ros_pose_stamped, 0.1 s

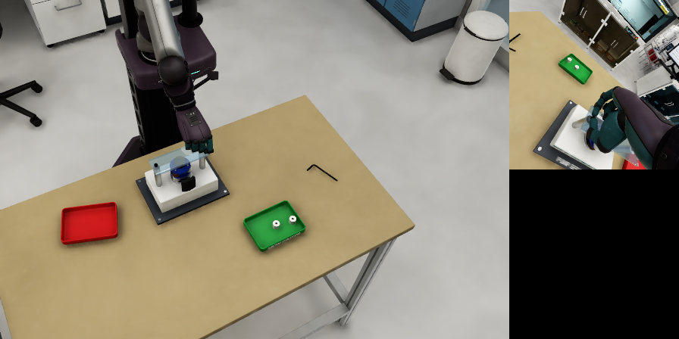R 507 -30 154, -1 -1 -100, 99 11 -1, 0, tips 18 36 106, 20 56 108, 6 45 63, -11 42 56, -22 42 51. Base. Camera 1347 -326 1255, -52 29 -80, 43 90 5
pose: {position: {x: 0.5075, y: -0.0299, z: 0.1543}, orientation: {x: 0.665, y: 0.747, z: -0.007, w: 0.002}}
gripper: {position: 0.0000}
thumb: {thumb_x: 0.0179, thumb_y: 0.0364, thumb_z: 0.1058}
index: {index_x: 0.0199, index_y: 0.0556, index_z: 0.1078}
middle: {middle_x: 0.0065, middle_y: 0.0452, middle_z: 0.0626}
ring: {ring_x: -0.0105, ring_y: 0.0425, ring_z: 0.0562}
little: {little_x: -0.0218, little_y: 0.0419, little_z: 0.0511}
base: {forward: 0.0000, left: 0.0000, turn_left: 0.000}

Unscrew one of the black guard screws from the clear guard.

pose: {position: {x: 0.5090, y: -0.0288, z: 0.1529}, orientation: {x: 0.518, y: 0.855, z: -0.005, w: -0.001}}
thumb: {thumb_x: 0.0199, thumb_y: 0.0465, thumb_z: 0.1004}
index: {index_x: 0.0205, index_y: 0.0480, index_z: 0.1042}
middle: {middle_x: 0.0065, middle_y: 0.0444, middle_z: 0.0628}
ring: {ring_x: -0.0107, ring_y: 0.0428, ring_z: 0.0560}
little: {little_x: -0.0212, little_y: 0.0419, little_z: 0.0507}
base: {forward: -0.0001, left: -0.0002, turn_left: 0.000}
